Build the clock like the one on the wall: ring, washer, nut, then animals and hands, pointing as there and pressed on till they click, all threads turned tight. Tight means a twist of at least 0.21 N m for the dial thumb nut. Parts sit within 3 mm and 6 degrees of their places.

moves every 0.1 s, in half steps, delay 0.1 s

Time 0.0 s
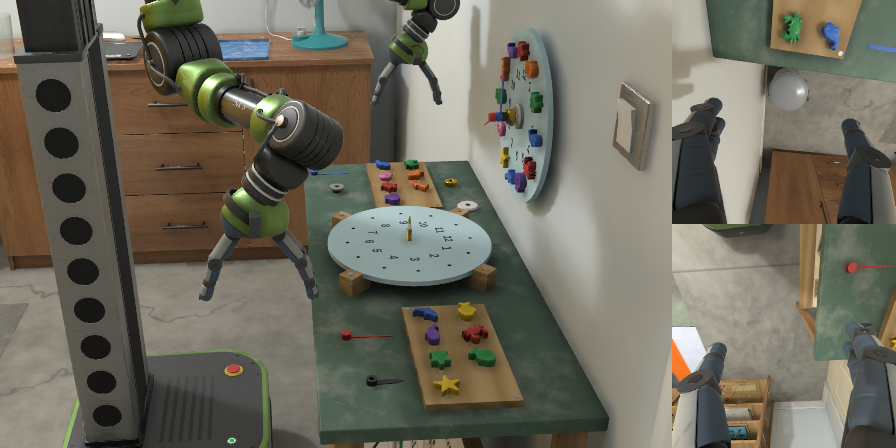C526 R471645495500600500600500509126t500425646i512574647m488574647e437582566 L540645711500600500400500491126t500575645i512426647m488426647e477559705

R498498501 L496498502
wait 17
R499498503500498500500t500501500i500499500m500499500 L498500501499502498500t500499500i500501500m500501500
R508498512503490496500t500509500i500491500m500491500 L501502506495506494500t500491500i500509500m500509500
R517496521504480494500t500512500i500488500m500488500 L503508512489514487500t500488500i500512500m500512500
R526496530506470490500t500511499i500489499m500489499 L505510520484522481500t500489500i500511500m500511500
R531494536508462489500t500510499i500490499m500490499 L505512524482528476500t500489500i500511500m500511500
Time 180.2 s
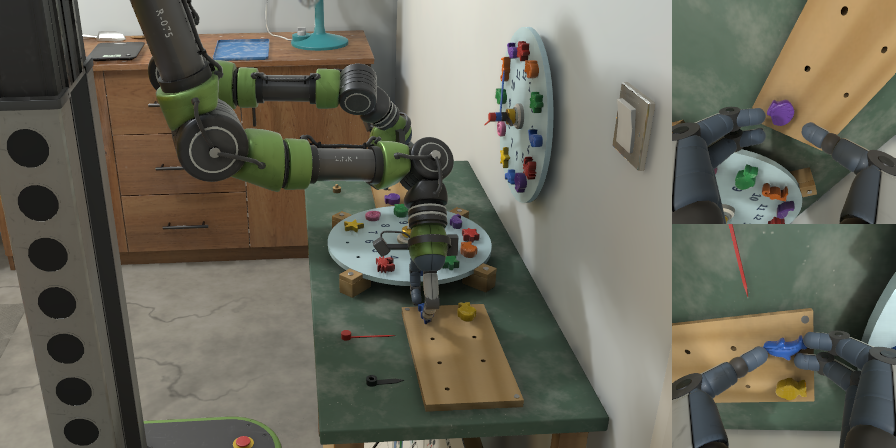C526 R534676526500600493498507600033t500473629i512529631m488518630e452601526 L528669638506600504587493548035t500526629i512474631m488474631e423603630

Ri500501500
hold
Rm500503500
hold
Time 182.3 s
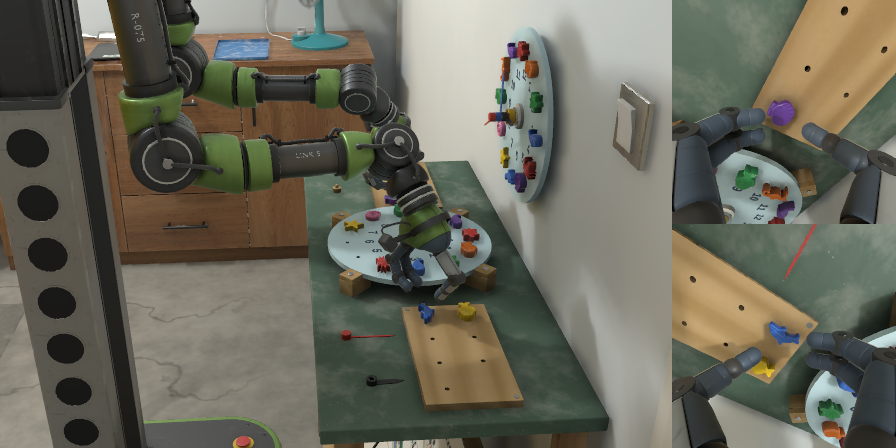C526 R533668527505600495433507574043t500469629i512530631m488529630e437603521 L528669638506600504587493548035t500526629i512474631m488474631e423603630

R498498502500454498500
R498498500500458498500
R498496500500462498500
R498498500500468500500
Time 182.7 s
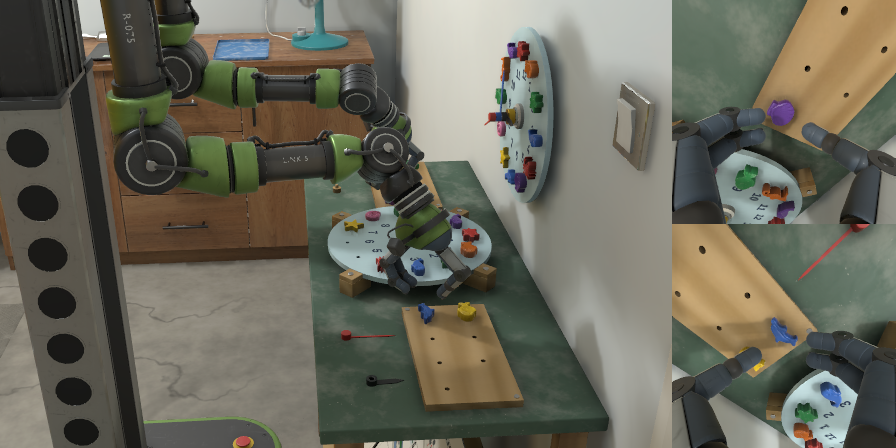C526 R533668527506600496416507554043t500469629i512530631m488529630e432603520 L528669638506600504587493548035t500526629i512474631m488474631e423603630

R498498502500474500500
R498502502500482500500
R498504500500488500500
R498504500
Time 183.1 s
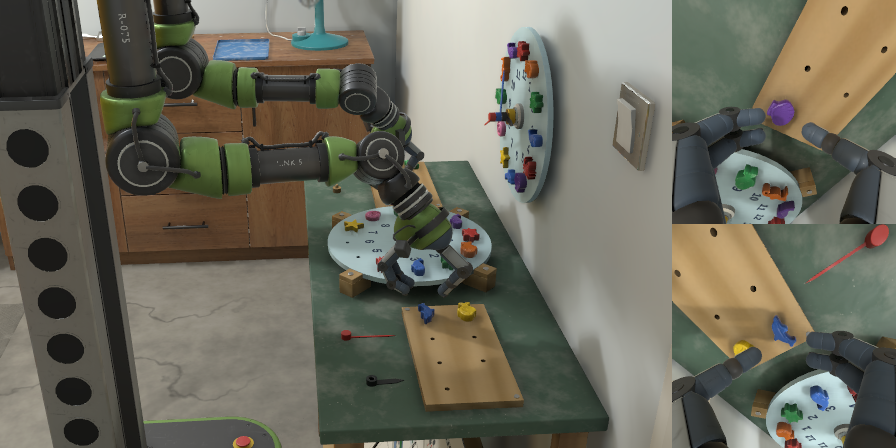C526 R533668527507600497409507541043t500469629i512530631m488529630e429603520 L528669638506600504587493548035t500526629i512474631m488474631e423603630

hold
hold
R498500500
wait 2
R498512500t500504501i500495500m500495501
R498524500
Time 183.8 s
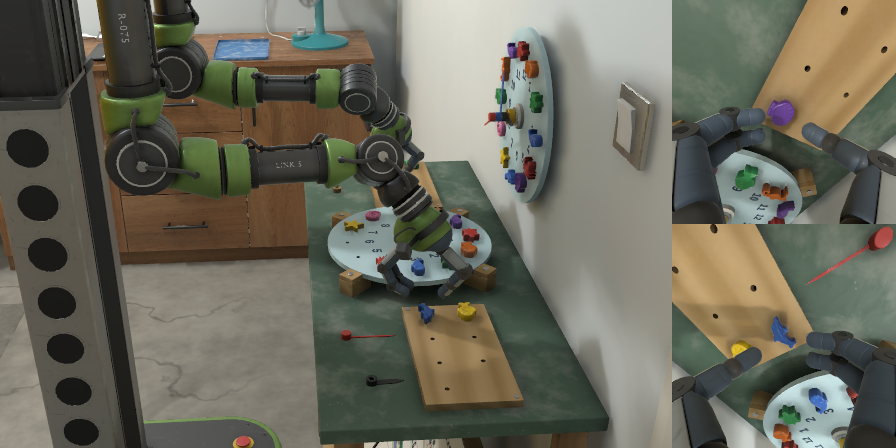C526 R533669527506600497408507539043t500469629i512530631m488529630e429603520 L528669638506600504587493548035t500526629i512474631m488474631e423603630

R498530500t500505500i500495500m500495500
R498530500t500501499i500499499m500499499
R498524500t500504498i500497499m500497499
R498518500t500502500i500499500m500499500
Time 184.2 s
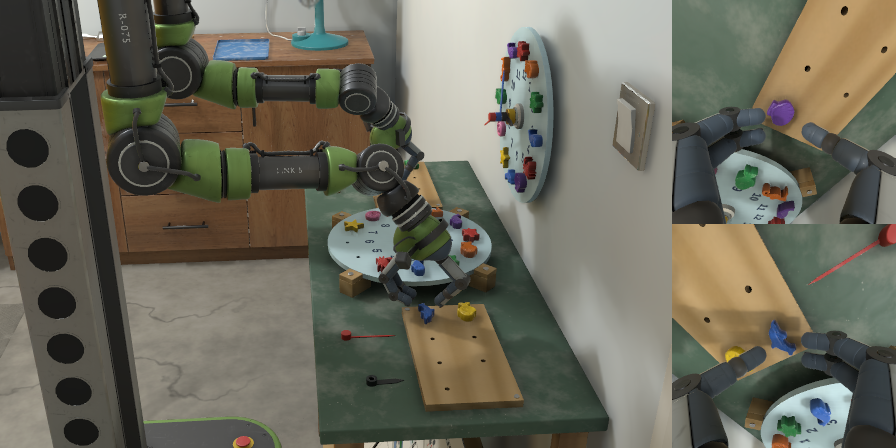C526 R533673527506600497408507539034t500474629i512525631m488524631e430603520 L528669638506600504587493548035t500526629i512474631m488474631e423603630

Rt500505499i500497499m500496499
R498504500t500507497i500494498m500494498
Rt500500501i500500501m500500501
Rt500497502i500501501m500502501
